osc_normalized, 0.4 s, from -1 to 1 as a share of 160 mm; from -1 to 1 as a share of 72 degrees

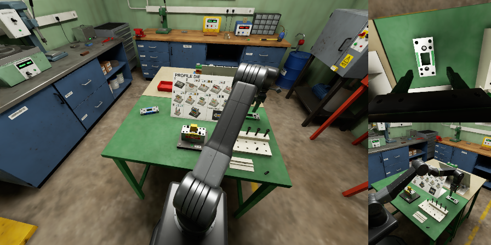R 714 -300 964, -1 5 -100, -100 2 1, 76. Base. Camera -86 13 1538, 70 13 -70, 18 -98 0

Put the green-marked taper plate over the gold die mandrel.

[0.046, -0.030, -0.142, -0.020, 0.005, -0.003, -0.39, 0.000, 0.000, 0.000]
